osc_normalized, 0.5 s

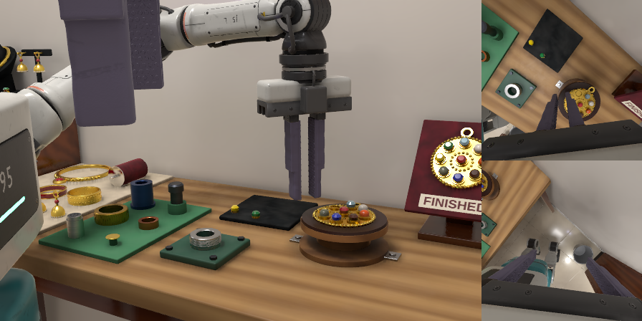R 309 -208 303, 0 0 -100, 0 -100 0, 128. L 486 262 88, 1 0 -100, 97 23 1, 20. Base. Camera 357 -511 331, 4 97 -24, 100 -5 -3

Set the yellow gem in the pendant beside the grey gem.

[0.000, 0.000, 0.000, 0.000, 0.000, 0.000, -1.00, -0.399, 0.544, -0.118, 0.002, 0.009, -0.360, 0.69, 0.000, 0.000, 0.000]
